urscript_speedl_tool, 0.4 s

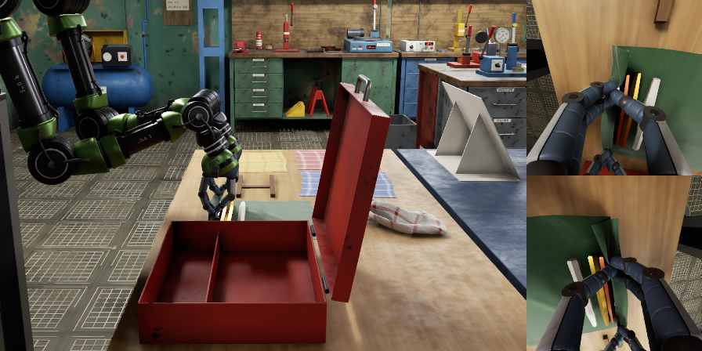R -123 491 1466, -14 99 0, -99 -14 2, 0, tips 0 -4 145, 12 3 147, -12 4 147. L -120 491 1628, -15 99 0, 99 15 -2, 0, tips 0 1 143, 12 -5 146, -12 -3 146. Base. Camera 545, 0 27 96, 100 0 0

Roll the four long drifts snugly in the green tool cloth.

speedl(in_tool([-0.002, -0.040, 0.004, -0.05, -0.02, 0.02]), a=5) # right
rq_move(255) # right
set_thumb([0.000, 0.000, 0.000]) # right
set_index([0.000, 0.000, 0.000]) # right
set_middle([0.000, 0.000, 0.000]) # right
speedl(in_tool([-0.001, 0.043, 0.006, 0.06, 0.01, 0.00]), a=5) # left
rq_move(255) # left
set_thumb([0.000, 0.000, 0.000]) # left
set_index([0.000, 0.000, 0.000]) # left
set_middle([0.000, 0.000, 0.000]) # left
set_base([0.000, 0.000, 0.000])
